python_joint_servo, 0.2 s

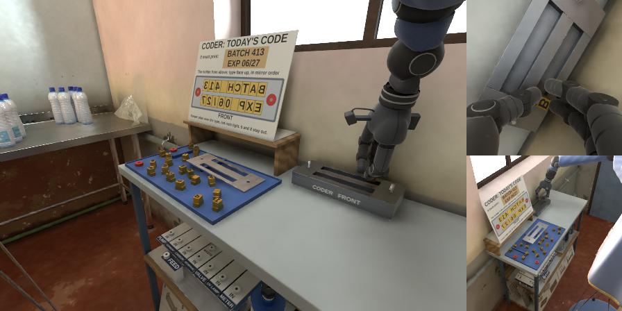R joints 105 54 -116 91 -56 8 94, 891 -410 79, 27 21 -94, 77 54 34, 6, tips 0 -15 177, 15 10 177, -15 18 178. Torso joints 638. Base. Camera 313 -606 320, 58 73 -36, 78 -63 -2
arm.servo_j([1.831, 0.945, -2.029, 1.593, -0.970, 0.141, 1.643])
arm.gripper.move(0.006)
arm.move_thumb(0.000, -0.015, 0.177)
arm.move_index(0.015, 0.010, 0.177)
arm.move_middle(-0.015, 0.018, 0.178)
torso.move(0.638)
base.move(0.000, 0.000, 0.000)

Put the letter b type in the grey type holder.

arm.servo_j([1.826, 0.950, -2.027, 1.581, -0.965, 0.160, 1.630])
arm.gripper.move(0.000)
arm.move_thumb(0.000, -0.010, 0.175)
arm.move_middle(-0.015, 0.010, 0.175)
